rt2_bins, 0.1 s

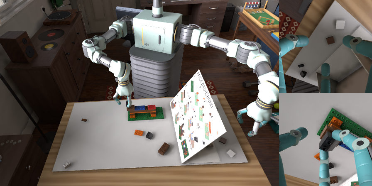R 502 13 128, 0 0 -100, -49 87 0, 43, tips 0 -43 145, 22 9 150, -21 9 150. L 459 647 194, 0 0 -100, 100 8 0, 66, tips 0 41 143, 35 -20 143, -35 -20 143. Base. Camera 1120 458 906, -63 -36 -68, -45 89 -5

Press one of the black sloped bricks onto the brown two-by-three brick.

0 128 128 128 128 128 128 203 128 128 128 128 128 128 128 128 128 128 128 128 128 128 128 137 128 128 128 128 128 128 128 128 128 128 128 128
